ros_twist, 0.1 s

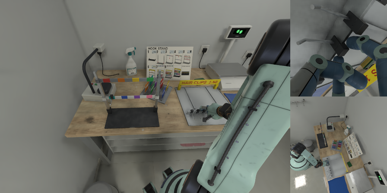R 206 -407 49, 54 -30 -79, 69 -37 62, 32, tips 0 29 102, 19 11 148, -19 11 148. Base. Camera 43 167 626, 60 -37 -71, -52 -85 0

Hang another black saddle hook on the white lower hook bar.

twist: {linear: {x: 0.000, y: 0.000, z: 0.000}, angular: {x: 0.00, y: 0.00, z: 0.00}}
gripper: {position: 0.028}
thumb: {thumb_x: 0.000, thumb_y: 0.000, thumb_z: 0.000}
index: {index_x: -0.014, index_y: -0.008, index_z: 0.000}
middle: {middle_x: 0.013, middle_y: -0.005, middle_z: -0.001}
cmd_vel: {linear: {x: 0.000, y: 0.000}, angular: {z: 0.00}}
